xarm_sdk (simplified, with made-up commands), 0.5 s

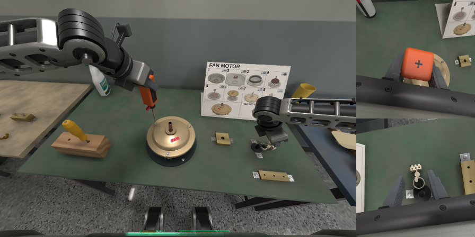R 376 -386 79, 1 -58 -81, -100 -1 -1, 44. L 465 100 269, 55 -28 -79, -44 -90 0, 42. Base. Head 0 49. Camera 119 1 496, 66 0 -75, 0 -100 0
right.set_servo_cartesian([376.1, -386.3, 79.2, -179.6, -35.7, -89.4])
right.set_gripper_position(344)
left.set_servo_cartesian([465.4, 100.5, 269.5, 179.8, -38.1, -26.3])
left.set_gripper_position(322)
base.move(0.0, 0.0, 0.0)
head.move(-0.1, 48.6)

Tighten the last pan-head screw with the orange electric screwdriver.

right.set_servo_cartesian([376.0, -386.7, 78.7, -179.5, -35.7, -89.5])
left.set_servo_cartesian([465.4, 104.0, 262.9, 180.2, -38.2, -26.0])
left.set_gripper_position(244)
head.move(0.0, 48.5)
